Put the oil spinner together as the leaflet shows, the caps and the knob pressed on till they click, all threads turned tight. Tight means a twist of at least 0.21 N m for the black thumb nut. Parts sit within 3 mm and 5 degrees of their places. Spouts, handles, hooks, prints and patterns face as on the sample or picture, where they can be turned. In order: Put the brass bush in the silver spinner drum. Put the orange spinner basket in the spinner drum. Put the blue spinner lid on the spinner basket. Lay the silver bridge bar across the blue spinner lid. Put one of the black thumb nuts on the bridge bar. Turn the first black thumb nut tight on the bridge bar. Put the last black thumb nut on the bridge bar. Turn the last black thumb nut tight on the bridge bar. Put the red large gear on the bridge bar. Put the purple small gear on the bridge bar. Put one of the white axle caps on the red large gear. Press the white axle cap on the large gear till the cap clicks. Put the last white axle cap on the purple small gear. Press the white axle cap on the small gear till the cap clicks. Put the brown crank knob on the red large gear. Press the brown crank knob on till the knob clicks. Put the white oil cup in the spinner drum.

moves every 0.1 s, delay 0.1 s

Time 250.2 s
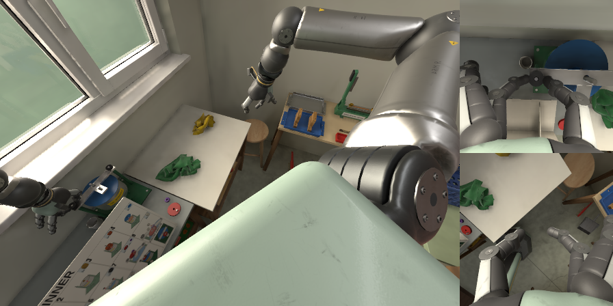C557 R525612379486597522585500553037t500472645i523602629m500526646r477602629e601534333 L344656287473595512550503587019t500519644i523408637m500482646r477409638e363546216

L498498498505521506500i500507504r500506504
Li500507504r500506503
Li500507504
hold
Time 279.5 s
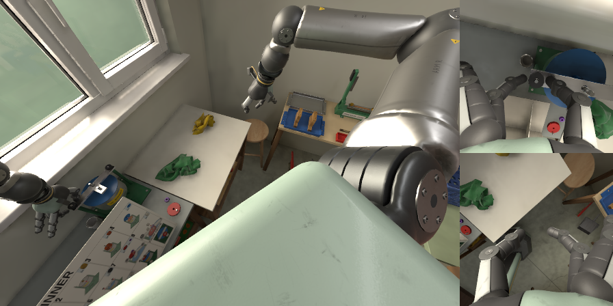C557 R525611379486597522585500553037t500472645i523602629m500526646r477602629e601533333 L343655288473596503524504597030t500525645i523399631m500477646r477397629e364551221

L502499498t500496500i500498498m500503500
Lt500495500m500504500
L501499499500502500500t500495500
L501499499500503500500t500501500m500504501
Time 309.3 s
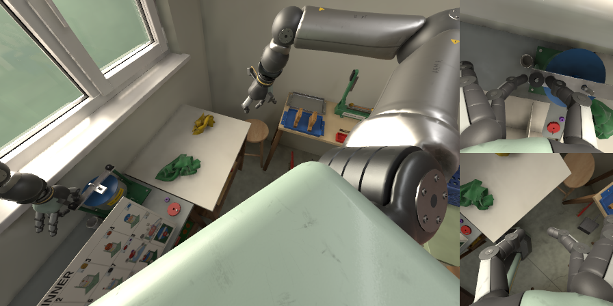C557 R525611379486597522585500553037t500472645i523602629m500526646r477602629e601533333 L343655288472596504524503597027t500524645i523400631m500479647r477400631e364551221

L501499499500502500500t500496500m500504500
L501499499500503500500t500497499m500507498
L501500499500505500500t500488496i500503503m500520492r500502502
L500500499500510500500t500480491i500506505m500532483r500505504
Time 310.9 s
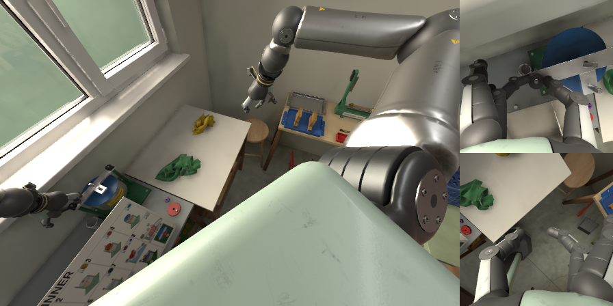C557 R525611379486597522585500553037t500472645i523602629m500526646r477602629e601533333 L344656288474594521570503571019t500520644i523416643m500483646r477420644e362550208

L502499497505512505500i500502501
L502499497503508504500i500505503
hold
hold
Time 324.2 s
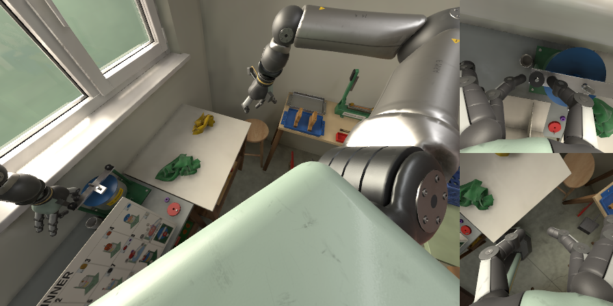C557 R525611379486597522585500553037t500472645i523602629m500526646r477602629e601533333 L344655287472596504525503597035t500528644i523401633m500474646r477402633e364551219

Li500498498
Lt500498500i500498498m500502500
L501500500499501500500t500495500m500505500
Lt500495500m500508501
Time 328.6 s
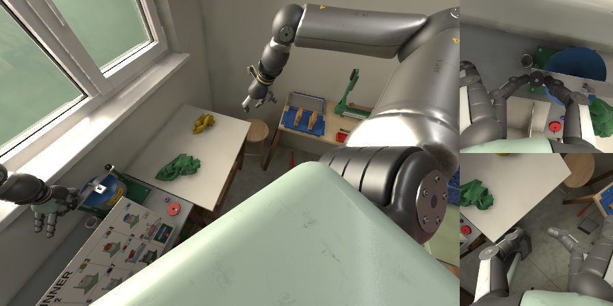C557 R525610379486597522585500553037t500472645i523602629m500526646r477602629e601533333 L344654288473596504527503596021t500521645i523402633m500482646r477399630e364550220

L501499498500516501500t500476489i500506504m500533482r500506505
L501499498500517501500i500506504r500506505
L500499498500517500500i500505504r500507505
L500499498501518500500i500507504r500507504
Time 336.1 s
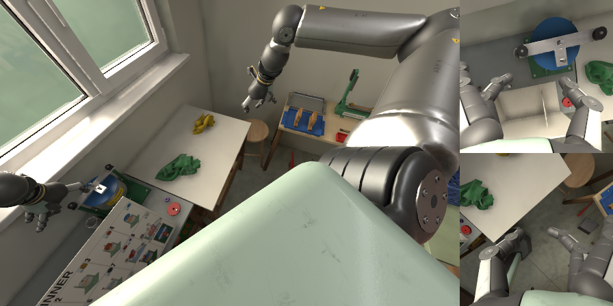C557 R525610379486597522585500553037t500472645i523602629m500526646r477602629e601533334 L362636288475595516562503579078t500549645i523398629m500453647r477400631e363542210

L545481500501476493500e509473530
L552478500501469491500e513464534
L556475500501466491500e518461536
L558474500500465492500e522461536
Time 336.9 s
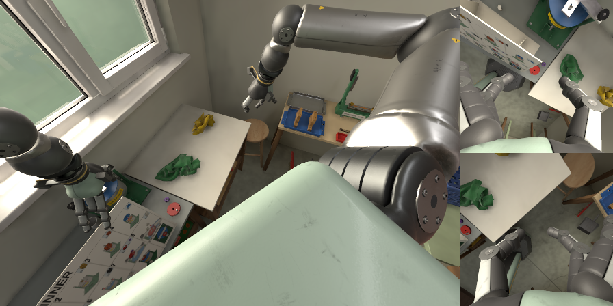C557 R524610379486597522585500553037t500472645i523602629m500526646r477602629e600533333 L411618289487599501472496596078t500549645i523398629m500453647r477400631e378516241

L536538520497464495500e515531545
L523552518497463496500e511541538
L512559510497464497500e506546527
L507561504496464498500e504550520
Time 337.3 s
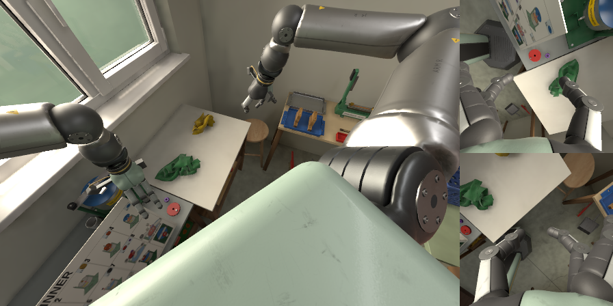C557 R524611379486597522585500553037t500472645i523602629m500526646r477602629e600533333 L424636297495599490426503568078t500549645i523398629m500453647r477400631e384532257

L504562499495464499500e504550515
L502563497495464500500e503556510
L501563495494464501500e505559506
L501562495493464502500e510555505
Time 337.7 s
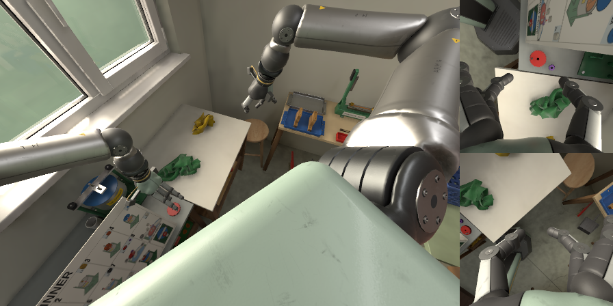C557 R524610379486597522585500553037t500472645i523602629m500526646r477602629e601533333 L426659297502598483404507526078t500549645i523398629m500453647r477400631e385549262

L500559495493467503500e514548505
L500553496494470503500
L501543497495477502500
L500531498496484502500
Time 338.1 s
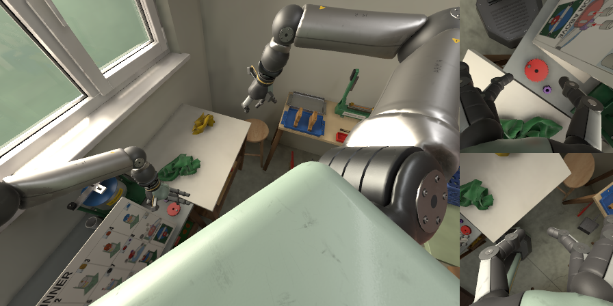C557 R525610379486597522585500553037t500472645i523602629m500526646r477602629e601533333 L427688295510596474404502471078t500549645i523398629m500453647r477400631e392574264

L500517499498492501500
hold
L500499499501500500500
hold
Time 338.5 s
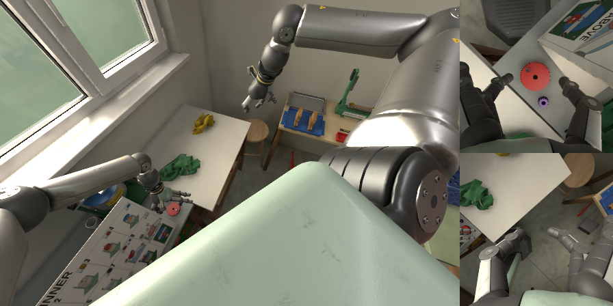C557 R525610379486597522585500553037t500472645i523602629m500526646r477602629e601533333 L427694295512595472408500461078t500549645i523398629m500453647r477400631e394578264

hold
L499501500
L499503501501499500500
L499504501
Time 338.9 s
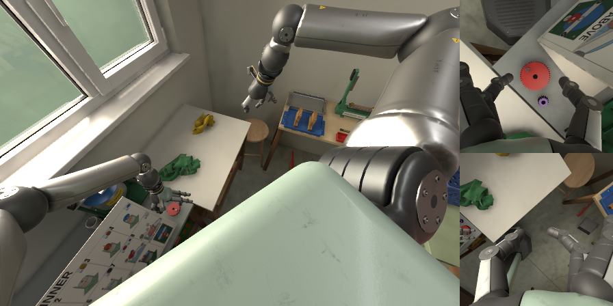C557 R525610379486597522585500553037t500472645i523602629m500526646r477602629e601533333 L427694296512596473408500461078t500549645i523398629m500453647r477400631e394578264

L499504501500499500500
L499505499
L500505498
L500505499
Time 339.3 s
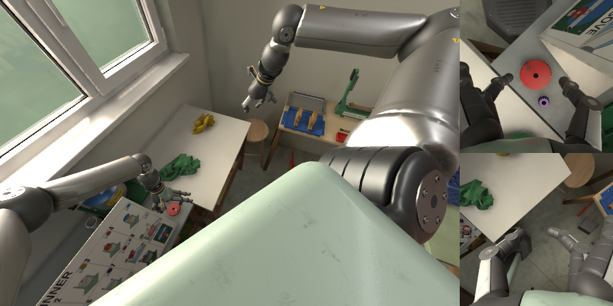C557 R525610379486597522585500553037t500472645i523602629m500526646r477602629e601533333 L427696297512596473408500460078t500549645i523398629m500453647r477400631e395579264

L500504499
L500504499
L500505499
L500505499
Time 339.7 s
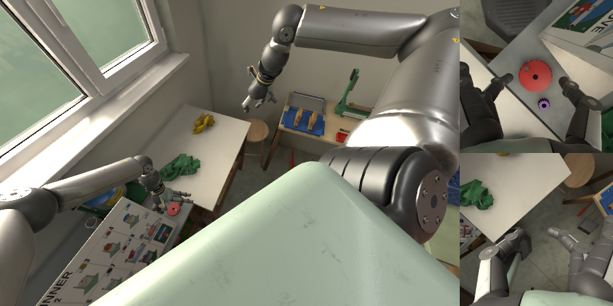C557 R524610379486597522585500553037t500472645i523602629m500526646r477602629e601533333 L427699297512596473408500460078t500549645i523398629m500453647r477400631e396581264

L500505499
L500504499
L500504498
L500505498
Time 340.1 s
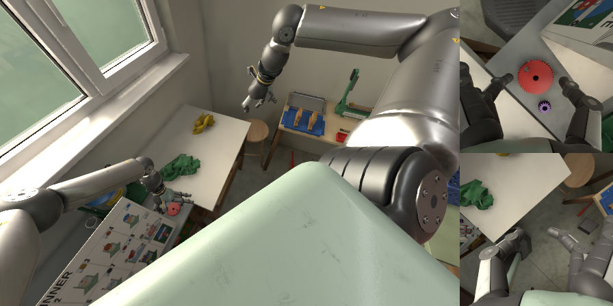C557 R524610379486597522585500553037t500472645i523602629m500526646r477602629e601533333 L427701297512596473408500460078t500549645i523398629m500453647r477400631e398582265

L499505499
L499505499
L499505499
L500504498
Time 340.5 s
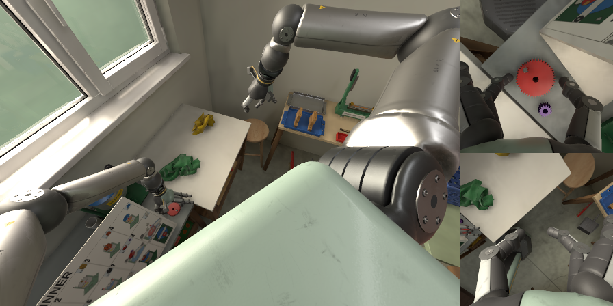C557 R524610379486597522585500553037t500472645i523602629m500526646r477602629e600533333 L426703297512596473408500460078t500549645i523398629m500453647r477400631e399584265

L500499498
hold
hold
hold
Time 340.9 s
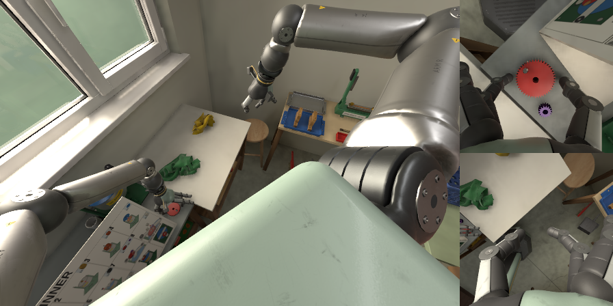C557 R524610379486597522585500553037t500472645i523602629m500526646r477602629e600533333 L426703297512596473408500460079t500549645i523398629m500452646r477400631e399584265

hold
hold
Lt500497500m500504500r500498498
Lt500493500m500507500
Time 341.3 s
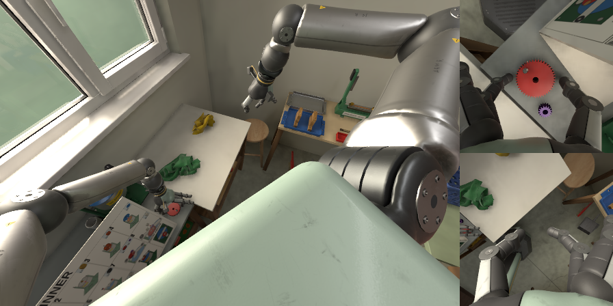C557 R524610379486597522585500553037t500472645i523602629m500526646r477602629e600533333 L426703297512596473408500460078t500549645i523398629m500453646r477400631e399584265

Lt500490500m500510500
Lt500489500m500510500r500497497
Lm500505500
Lt500496500m500504500
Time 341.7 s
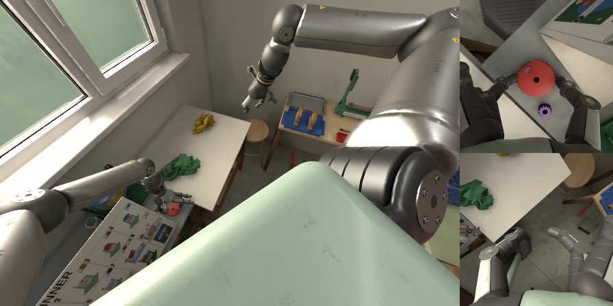C557 R524610379486597522585500553037t500472645i523602629m500526646r477602629e600533333 L426703297512596473408500460060t500540645i523398629m500462647r477401632e399584265

Lt500499500m500504500
Lt500494499i500503503m500512498r500499499
Lt500488498i500506505m500519496r500502502
Lt500486498i500506505m500520496r500505504
Lt500485498i500506505m500520496r500506504
Li500506505m500520496r500506504
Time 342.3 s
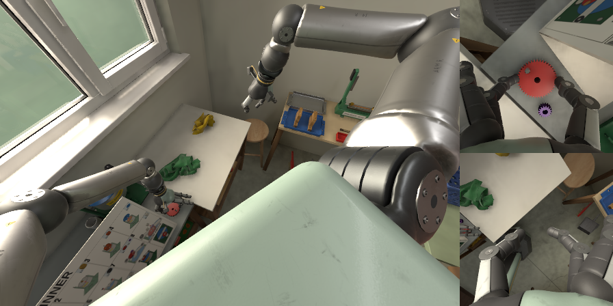C557 R524610379486597522585500553037t500472645i523602629m500526646r477602629e600533333 L426703297512596473408500460057t500540645i523402633m500465646r477404635e399584265

Li500507505r500506504
Li500507505r500507504
Li500507504r500507504
Li500507504r500506503
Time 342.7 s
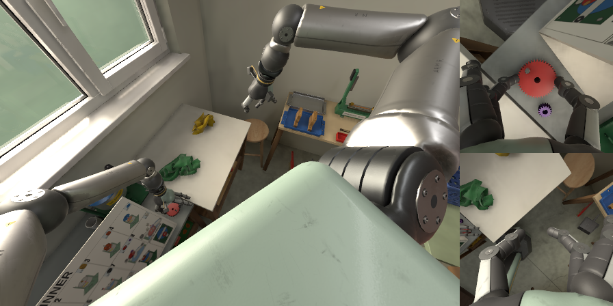C557 R524610379486597522585500553037t500472645i523602629m500526646r477602629e600533333 L426703297512596473408500460057t500540645i523410639m500465646r477413641e399584265

Lr500506503
Li500506503r500505503
Lr500505502
hold
Li500504502r500503501
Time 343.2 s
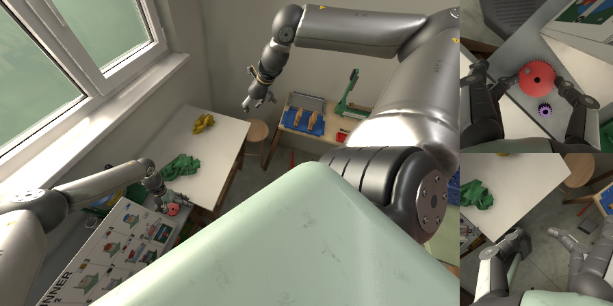C557 R524610379486597522585500553037t500472645i523602629m500526646r477602629e600533333 L427703297512596473408500460057t500540645i523419644m500465646r477420644e399584265

L499493499
L499481500
L496468503
L492457506
L487450510
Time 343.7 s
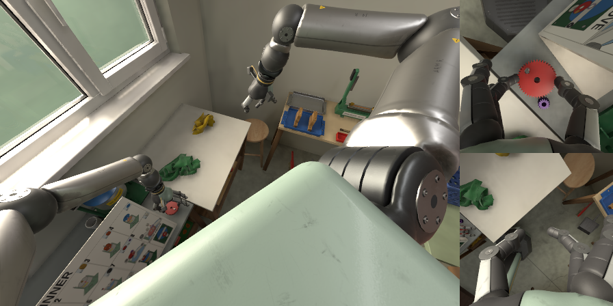C557 R524610379486597522585500553037t500472645i523602629m500526646r477602629e601533333 L426696297512596474408500460057t500540645i523422645m500465646r477421645e395580264

L483446515500500500500
L482448516500499500500e492466502
L483452515500496501500e496464505
L483456514501490502500e495465502
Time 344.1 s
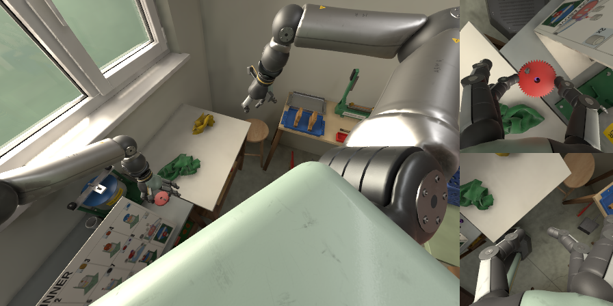C557 R525610379486597522585500553037t500472645i523602629m500526646r477602629e601533333 L419674304512596474409501459057t500540645i523422645m500465646r477421645e389566264

L484458513502481502500e490470493
L481457513502474502500e488471490
L476453513502469503500e485472486
L468454512503466502500e485470481
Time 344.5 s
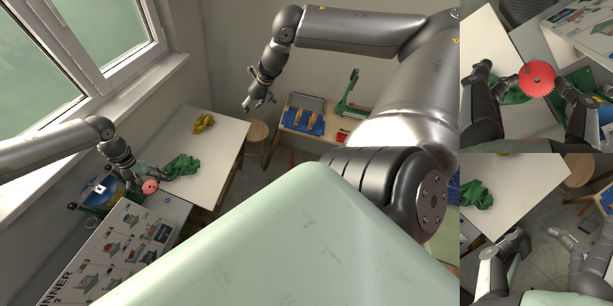C557 R525610379486597522585500553037t500472645i523602629m500526646r477602629e601533333 L412655310515597480422499437057t500540645i523422645m500465646r477421645e384551261

L459460509503465501500e485476478
L449472503502465500500
L444490494501466499500
L441499490501466498500
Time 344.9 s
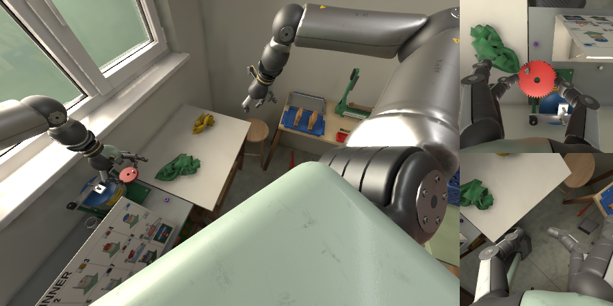C557 R525610379486597522585500553037t500472645i523602629m500526646r477602629e601533333 L395638315520598493464500407057t500540645i523422645m500465646r477421645e377541250

L439505485501465497500
L444506483501467496500
L451505481500470496500e488510477
L466508484500475497500e492508483
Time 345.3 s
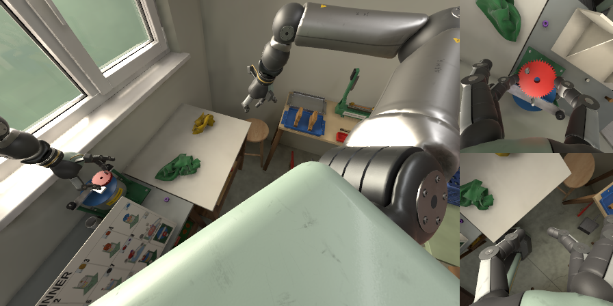C557 R525609379486597522585500553037t500472645i523602629m500526646r477602629e601532333 L371639310525597506514502401057t500540645i523422645m500465646r477421645e369546237

L483515491500481497500
L495517495500489498500
L500510498
L501501500500499500500
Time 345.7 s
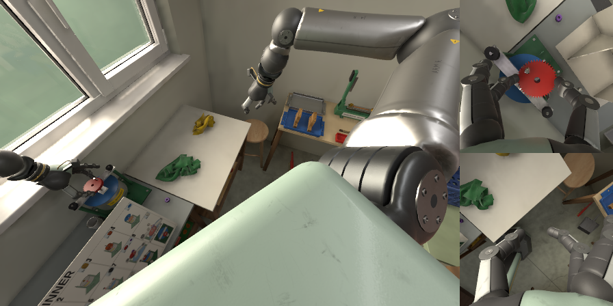C557 R525612379486597522585500553037t500472645i523602629m500526646r477602629e601533334 L361647306527596512542500409057t500540645i523422645m500465646r477421645e367552231

hold
hold
hold
L500499498
hold
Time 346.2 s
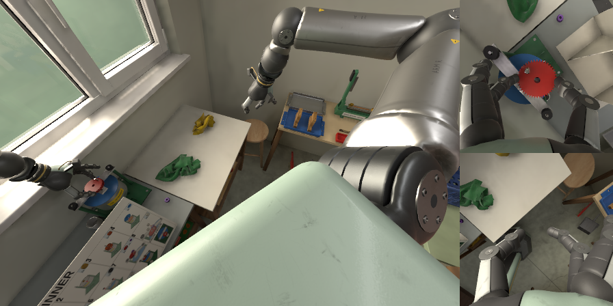C557 R525611379486597522585500553037t500472645i523602629m500526646r477602629e601533333 L361647306527596513543500410057t500540645i523422645m500465646r477421645e367553231

L501499498
hold
hold
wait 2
L501501498500501500500
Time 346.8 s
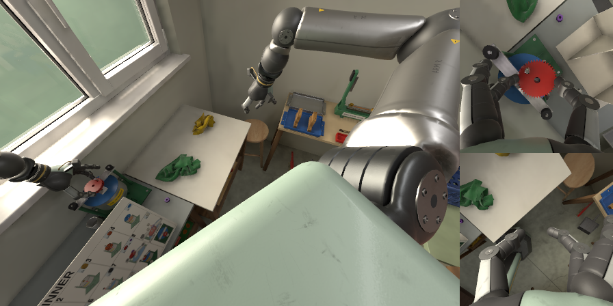C557 R525611379486597522585500553037t500472645i523602629m500526646r477602629e601533333 L361647306527596513543500410057t500540645i523422645m500465646r477421645e367553231

L502503498
L501505498
L501505499
L500504499
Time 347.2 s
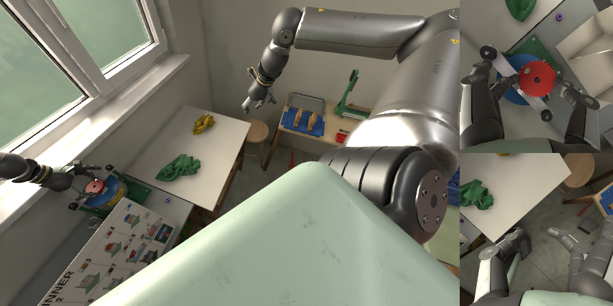C557 R525611379486597522585500553037t500472645i523602629m500526646r477602629e601533333 L361649305527596512542500409057t500540645i523422645m500465646r477421645e367553231

L500504499
L501504498
L501505498
L500504498
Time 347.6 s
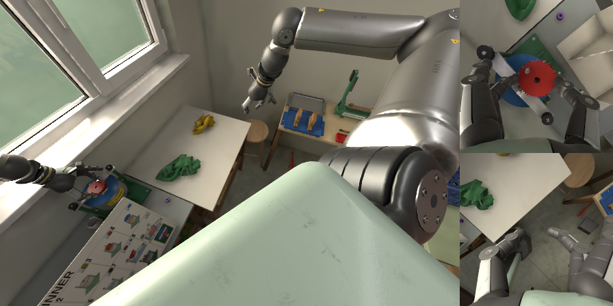C557 R525611379486597522585500553037t500472645i523602629m500526646r477602629e601533333 L361652306527596512542500409057t500539645i523422645m500465646r477421645e367555231

L500504498
L500504498
L501505498
L501505498
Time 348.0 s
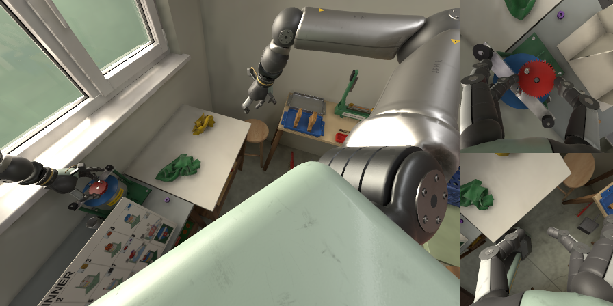C557 R525611379486597522585500553037t500472645i523602629m500526646r477602629e601533333 L361654306527596512542500409057t500539645i523422645m500464646r477421645e367556232

L500504499
L500504499
L501504498
L501504498
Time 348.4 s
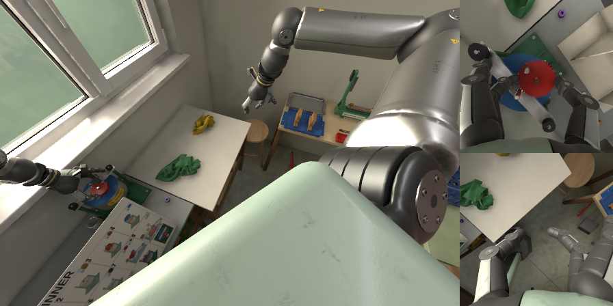C557 R525611379486597522585500553037t500472645i523602629m500526646r477602629e601533333 L361656306527596512542500409057t500539645i523422645m500464646r477421645e368557232

L500503499
L500499499
hold
hold
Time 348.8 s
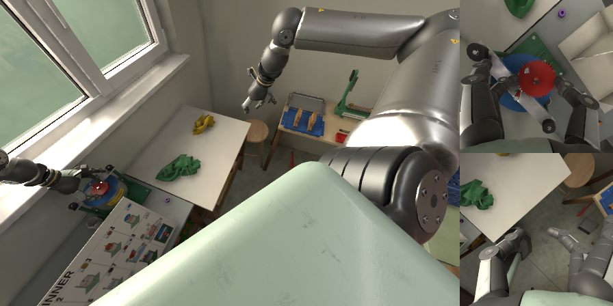C557 R525611379486597522585500553037t500472645i523602629m500526646r477602629e601533333 L361656306527596512542500409057t500539645i523422645m500464646r477421645e368558233

hold
L501499498
hold
Lt500489498m500516497
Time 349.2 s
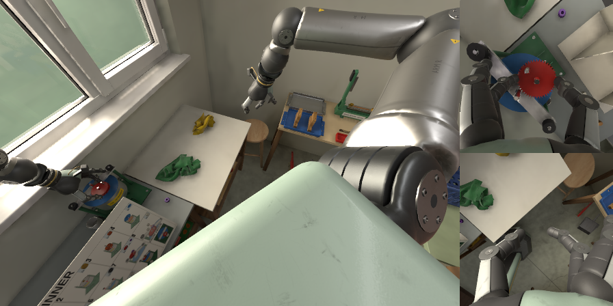C557 R525611379486597522585500553037t500472645i523602629m500526646r477602629e601533333 L361656306527596512542500409058t500540645i523422645m500464647r477421645e368558232

Lt500496500m500506500
Lt500501500m500499500
hold
Lt500501500
Lt500501500m500500499
Lt500503500m500498500
Lt500508500i500492496m500493500r500492496
Lt500508500i500486492m500492500r500486492
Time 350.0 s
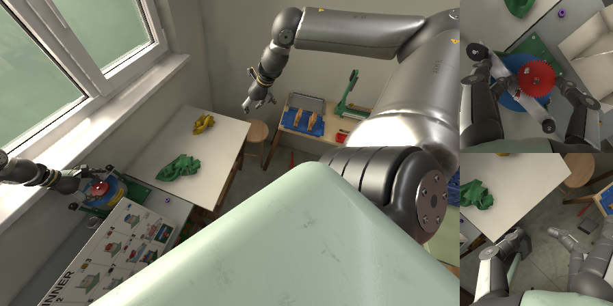C557 R525611379486597522585500553037t500472645i523602629m500526646r477602629e601533333 L361656306527596512542500409062t500542645i523422645m500461646r477421645e368558232

Lt500505500i500483489m500491500r500486492
Lt500501500i500485489m500496500r500487491
L501498499i500489492m500499500r500489492
L502496499i500493495m500501500r500491493
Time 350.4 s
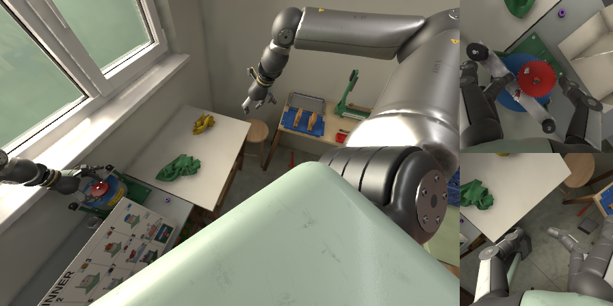C557 R525611379486597522585500553037t500472645i523602629m500526646r477602629e601533333 L362656306527596512542500409076t500548645i523402633m500454646r477404634e368557232

L506487501i500496497
L511477504500501501500i500498498
L515472506501504502500
L517475506501509502500r500499499
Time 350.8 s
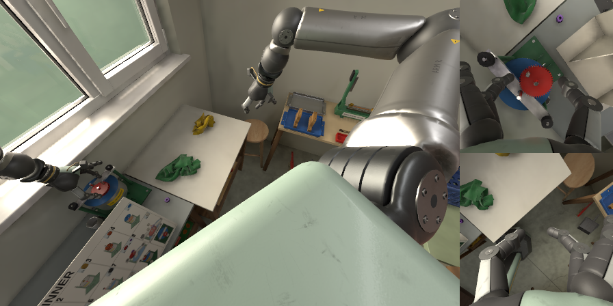C557 R525611379486597522585500553037t500472645i523602629m500526646r477602629e601533333 L365650307526596512541501409075t500547645i523399630m500454646r477398630e367555231

L518484509502518504500
L518493512503527507500
L519504515503533509500
L520511518502537509500e518494537
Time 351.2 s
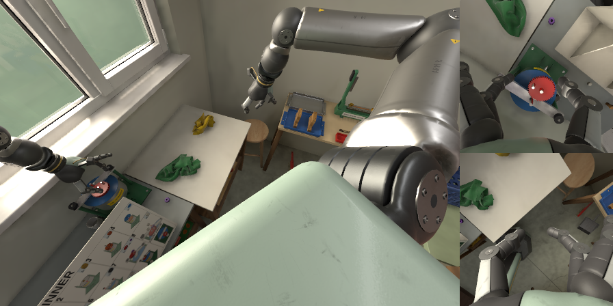C557 R525611379486597522585500553037t500472645i523602629m500526646r477602629e601533333 L372644312521597508510506401075t500547645i523398629m500454646r477398629e368550235

L520516518501538508500e523496540
L519516518501538508500e523499539
Re498499501 L518517517500538507500e527502540
L518520515499539506500e529504539
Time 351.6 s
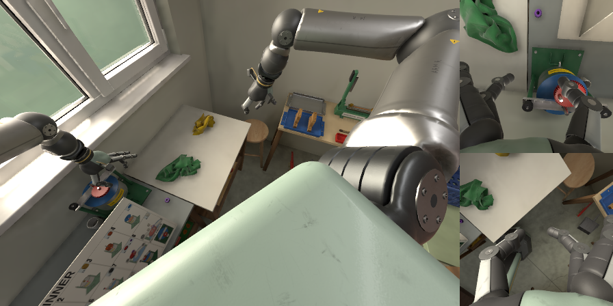C557 R525612379486596522585500553037t500472645i523602629m500526646r477602629e601533333 L381653321510599498447504415075t500547645i523398629m500454646r477398629e379549254

L516521512498538505500e530508535
L516522509497539505500e531512531
L514526501496539504500e526517524
Re497499502 L511527493496539503500e519519516
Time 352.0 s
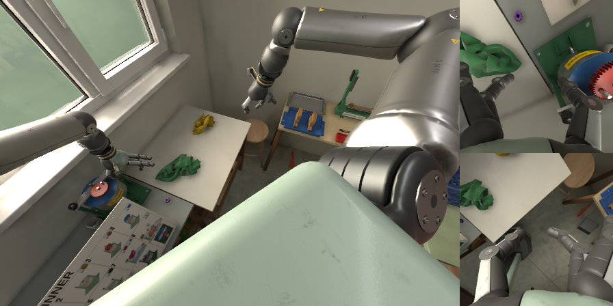C557 R525611379486597522585500553037t500472645i523602629m500526646r477602629e601533333 L387661325502600491413497451075t500547645i523398629m500454646r477398629e388551265

L508525486495539502500e513519510
L505523482494538501500e511516507
L502523476492539501500e507518504
L500518477492538500500e505514503
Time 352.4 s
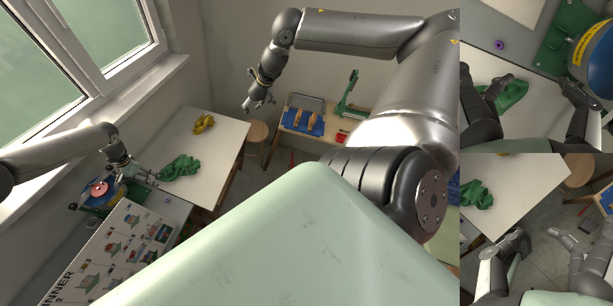C557 R525612379486597522585500553037t500472645i523602629m500526646r477602629e601533333 L389672319492598484401493508075t500547645i523398629m500454646r477398629e394558269

L500517477491534499500e506513502
L499514480492529499500e506510503
L499512481494521500500
L499509484497512500500
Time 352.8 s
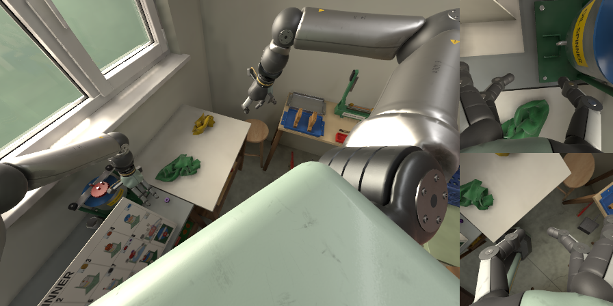C557 R525612379486597522585500553037t500472645i523602629m500526646r477602629e601533333 L389679310484596477416498554075t500547645i523398629m500454646r477398629e395563269

L499504490499505500500
L499501496
hold
hold
L508502506m500502500
